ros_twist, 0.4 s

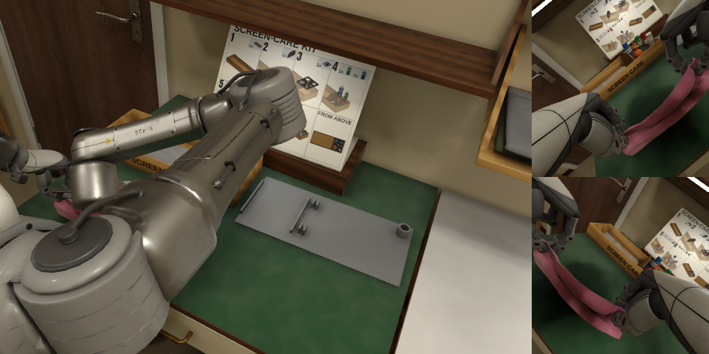R 449 50 72, 0 0 -100, 99 16 0, 1, tips 18 44 132, 25 61 134, 7 61 134, -11 47 61. L 449 244 71, 0 0 -100, -99 16 0, 0, tips 18 -45 132, 25 -61 135, 6 -61 134, -11 -46 61. Base. Camera -63 -428 800, 72 24 -65, 39 -92 9

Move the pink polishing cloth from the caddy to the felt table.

right_twist: {linear: {x: 0.056, y: -0.001, z: -0.064}, angular: {x: 0.00, y: 0.00, z: 0.00}}
right_gripper: {position: 0.000}
right_thumb: {thumb_x: 0.000, thumb_y: 0.000, thumb_z: 0.000}
right_index: {index_x: 0.000, index_y: 0.000, index_z: 0.000}
right_middle: {middle_x: 0.000, middle_y: 0.000, middle_z: 0.000}
right_ring: {ring_x: 0.000, ring_y: 0.000, ring_z: 0.000}
left_twist: {linear: {x: 0.058, y: 0.001, z: -0.064}, angular: {x: 0.00, y: 0.00, z: 0.00}}
left_gripper: {position: 0.000}
left_thumb: {thumb_x: 0.000, thumb_y: 0.000, thumb_z: 0.000}
left_index: {index_x: 0.000, index_y: 0.000, index_z: 0.000}
left_middle: {middle_x: 0.000, middle_y: 0.000, middle_z: 0.000}
left_ring: {ring_x: 0.000, ring_y: 0.000, ring_z: 0.000}
cmd_vel: {linear: {x: 0.000, y: 0.000}, angular: {z: 0.000}}
